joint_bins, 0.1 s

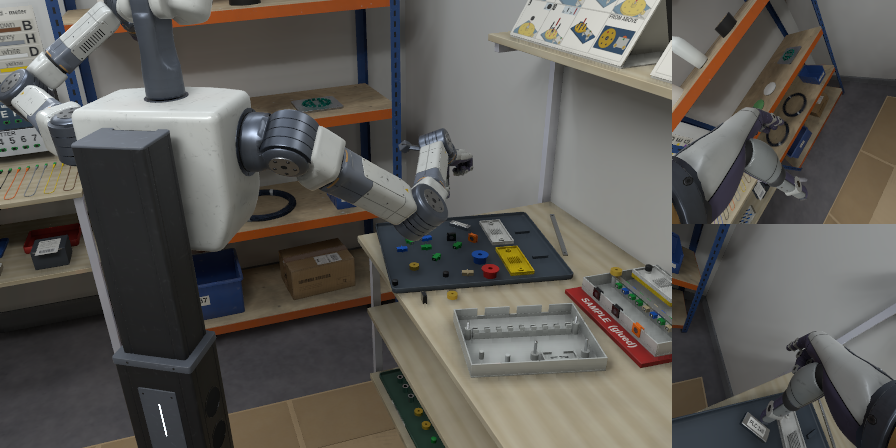R joints 35 40 -19 73 22 -52 24, 705 -474 121, 24 -13 -96, 93 -26 26, 72, tips 15 -12 123, 16 105 124, 6 43 74, -10 40 66, -22 39 60. L joints 96 58 -59 103 75 -98 40, 550 296 464, 0 0 -100, -100 0 0, 96, tips 15 12 123, 21 -106 124, 4 -106 125, -13 -107 122, -28 -104 102. Torso joints 766. Base. Camera -962 -608 814, 86 25 -44, 26 -97 -6

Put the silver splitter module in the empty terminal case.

128 130 129 127 133 119 132 190 128 128 128 128 128 128 128 128 128 128 128 128 128 128 128 128 128 128 128 128 128 128 255 128 128 128 128 128 128 128 128 128 128 128 128 128 128 128 128 128 128 128
